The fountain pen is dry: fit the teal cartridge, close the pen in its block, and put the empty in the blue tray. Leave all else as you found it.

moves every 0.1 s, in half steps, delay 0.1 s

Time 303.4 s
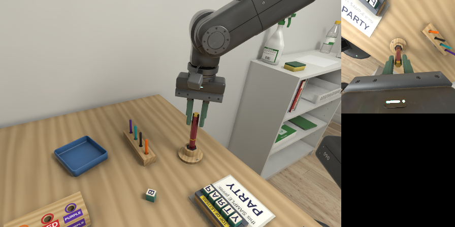C531 R522580361500600500405500531023e588459344

R502498500500572500500
R502498500500530500500
hold
hold
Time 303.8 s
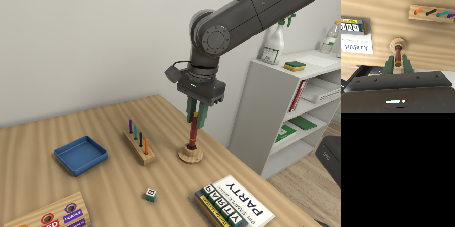C531 R523580361500600500433500575023e588459344

R502500500500500502494
hold
hold
hold
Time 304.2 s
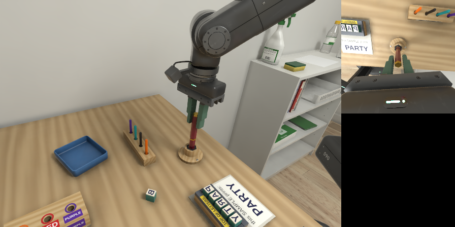C531 R523580361500600500434500575023e588459344

hold
R502498500500500500494
hold
hold
